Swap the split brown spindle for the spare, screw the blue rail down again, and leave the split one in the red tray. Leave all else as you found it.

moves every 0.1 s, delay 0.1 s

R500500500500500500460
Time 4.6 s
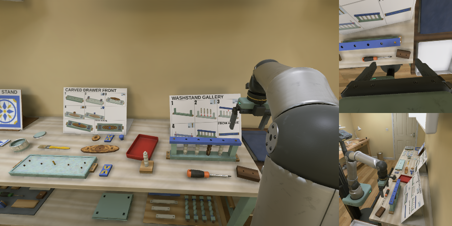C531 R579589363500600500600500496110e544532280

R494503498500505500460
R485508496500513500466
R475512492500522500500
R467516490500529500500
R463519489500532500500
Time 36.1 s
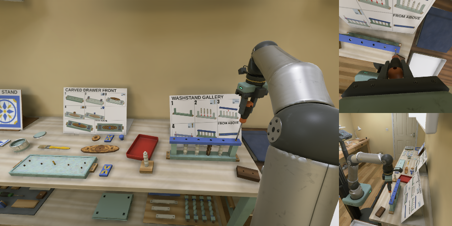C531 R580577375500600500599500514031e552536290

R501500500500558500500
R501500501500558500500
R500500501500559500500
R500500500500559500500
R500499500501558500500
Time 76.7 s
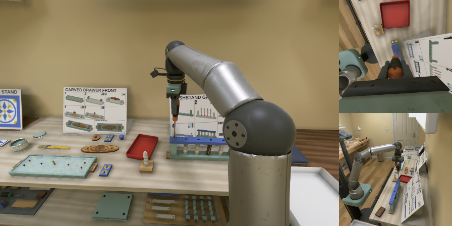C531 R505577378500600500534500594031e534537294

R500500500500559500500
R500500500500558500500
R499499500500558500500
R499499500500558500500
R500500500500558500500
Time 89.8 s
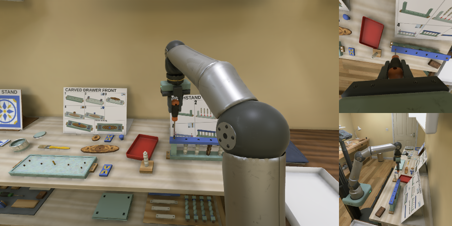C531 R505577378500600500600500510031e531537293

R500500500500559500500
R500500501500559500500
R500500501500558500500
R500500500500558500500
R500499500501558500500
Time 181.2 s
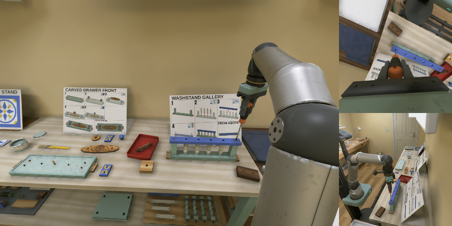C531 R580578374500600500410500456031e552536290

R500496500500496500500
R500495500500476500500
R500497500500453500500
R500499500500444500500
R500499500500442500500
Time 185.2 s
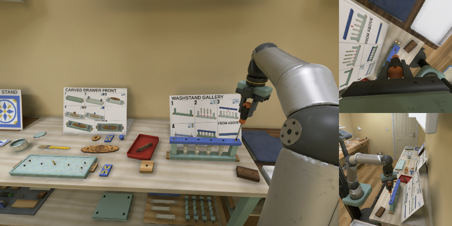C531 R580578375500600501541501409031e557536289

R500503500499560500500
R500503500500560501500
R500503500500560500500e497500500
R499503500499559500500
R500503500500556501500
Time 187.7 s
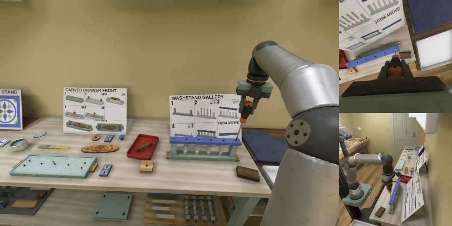C531 R580577374500600500600500492031e560537289

R500500499501441500500
R500499499500442500500e509502497
R500500500500442500500
R500500500500442500500
R500500500500442500500
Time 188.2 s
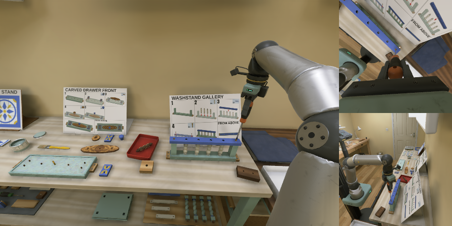C531 R580577374500600500559500580031e563538288

R500500500500441500500
R500500500500441500500
R500503500500442500500e512503498
R500507500500450500500
R500506500500491500500
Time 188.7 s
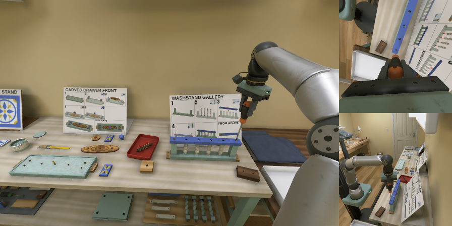C531 R580578374500600500455500589031e568539287

R500503499500536500500
R500503500499556500500
R500503500499559501500
R500503500499560500500
R500503500499560500500
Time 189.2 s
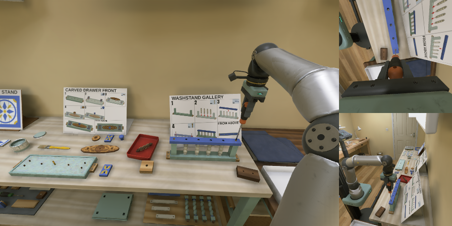C531 R580578374500600501525499597031e565538287

R500503500499560500500
R500503500499560500500
R500503500499560500500e496500501
R500503500499559500500
R501503500500560501500
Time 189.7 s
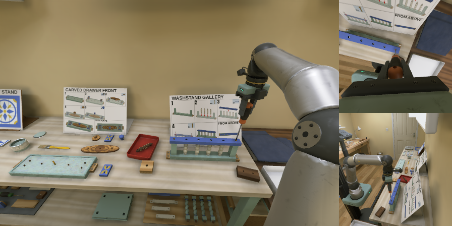C531 R580578374500600501600500509031e560537287

R500503500499560500500
R500503500499560500500
R500503500499560500500
R500503499500560500500
R500503500500560501500
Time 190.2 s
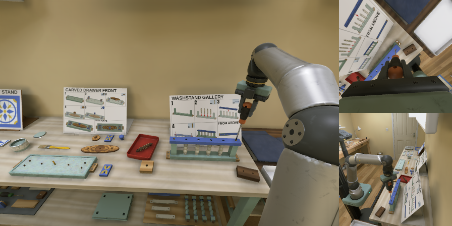C531 R580578375500600501561500420031e557536288

R500503500499560501500
R500503500499559501500
R500503500499560500500
R500503499499560500500e498500501
R500503500499560500500
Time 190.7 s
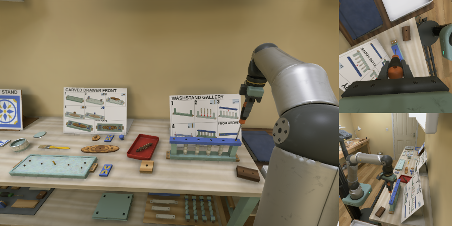C531 R580578374500600500454500411031e554536289

R500503499500556500500
R500503500499535500500
R500503500499513500500
hold
hold
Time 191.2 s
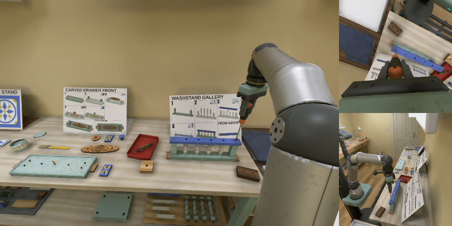C531 R580579374500600501410500456031e553536289

R500499500
R500496500499497500500
R500495500500476500500
R500497500500453500500
R500499500500443500500
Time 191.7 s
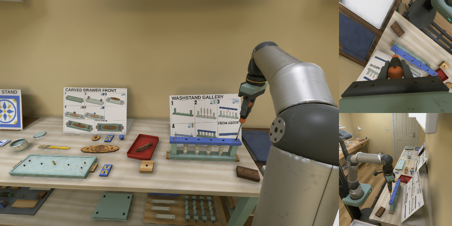C531 R580577374500600500425500434031e553536290

R500499500500442500500
R500499500500442500500
R500500500500442500500
R500500500500441500500
R500500500499441500500e509502499
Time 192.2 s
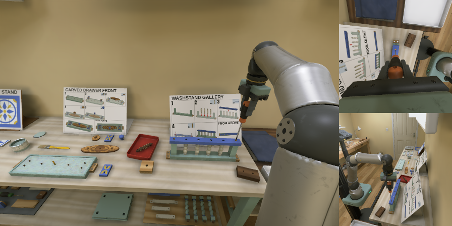C531 R580577374500600500526500403031e555536289

R500500500499442500500
R500500500500442500500
R499499499500441500500
R500500500500442500500
R501500500500442500500
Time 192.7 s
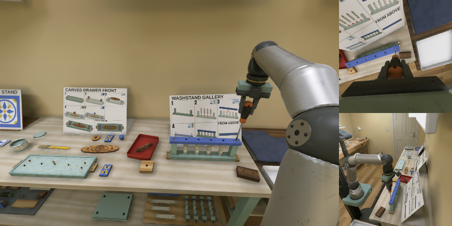C531 R580577374500600500598500482031e559537288

R500500500500441500500
R499500500500441500500e510502498
R500500500500442500500
R501500499500442500500
R500500500500442500500
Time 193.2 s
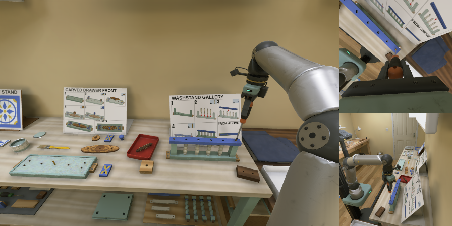C531 R580577374500600500559500580031e563538287

R500500500500442500500
R500500500500442500500
R500503500500441500500
R501506500500450500500
R500505500500491500500e504501498
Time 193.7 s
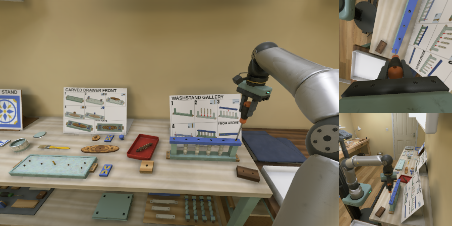C531 R580578374500600500454500589031e568539287

R500503499500536500500e497499500
R500503500499555500500
R500503500499559500500
R500503500499560500500
R500503500499560500500
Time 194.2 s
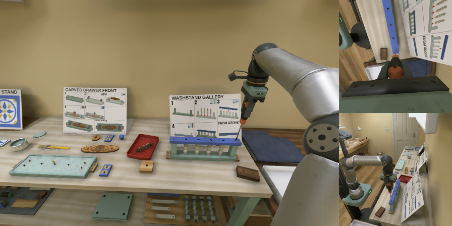C531 R580578374500600501525499597031e566538286

R500503500499559500500
R500503500499559500500
R500503500499560500500
R500503500499560500500
R500503500499560500500
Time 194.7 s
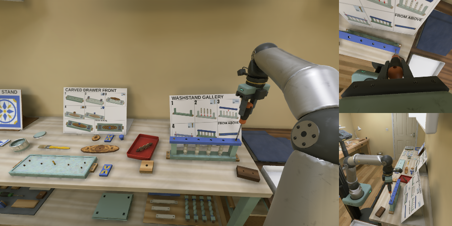C531 R580578374500600501598500520031e561537287

R500503500499560500500e497500501
R500503500499560500500
R500503500500559501500
R500503500499559500500
R500503500499560500500
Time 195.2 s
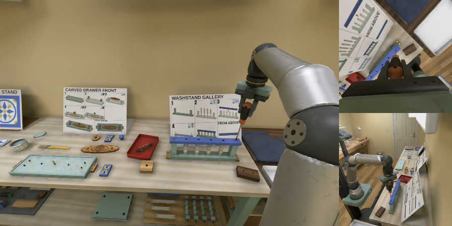C531 R580578375500600501561500420031e558536288

R500503500500560501500
R500503499500559500500
R500503500499559500500
R500503500499560501500
R500503500500560501500
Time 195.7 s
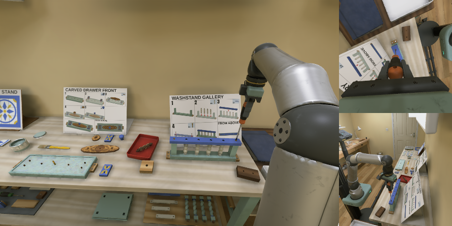C531 R580579374500600501455500411031e554536289

R500503500499556500500
R500503500499535500500
R500503500
R500503500500503500500
hold
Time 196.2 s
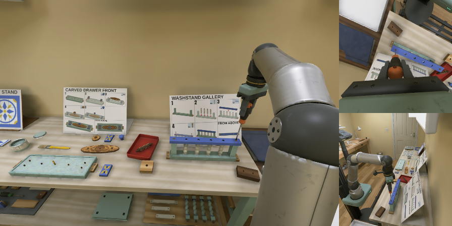C531 R580579374500600501410500456031e552536290

hold
R500499500
R500496500499496500500
R500495500500475500500e506501500
R500497500500453500500
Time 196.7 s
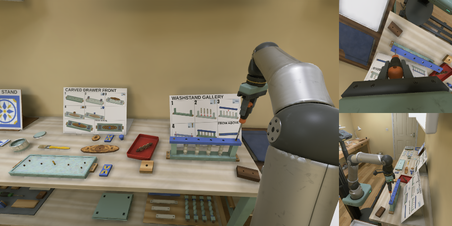C531 R580578374500600500414500449031e552536290

R500499500500444500500
R499500500500442500500
R500499500500442500500
R500499500500442500500
R500500500500442500500
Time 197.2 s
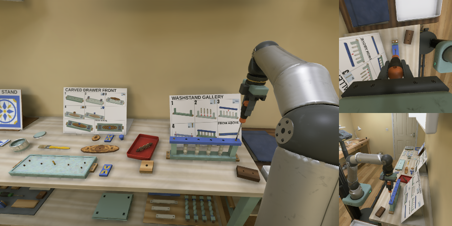C531 R580577374500600500504500400031e555536289

R500500500500441500500
R500500500500442500500
R500500500500442500500e509501497
R500500499500442500500
R500500499500441500500
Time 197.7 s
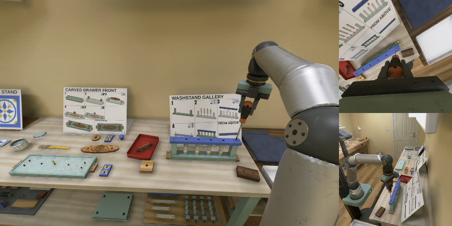C531 R580577374500600500592500460031e558537288

R499500500500441500500
R500500500500442500500
R501500500500442500500
R500499500500441500500
R500499500500442500500
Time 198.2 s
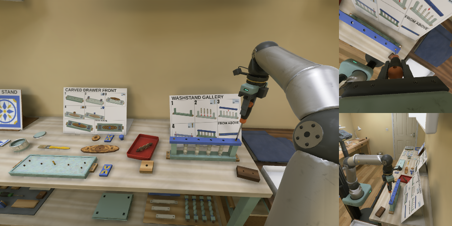C531 R580577374500600500576500565031e562537288

R500500500500442500500e511503498
R500501500500441500500
R501501500500442500500
R500503500501442500500
R500506500501450500500
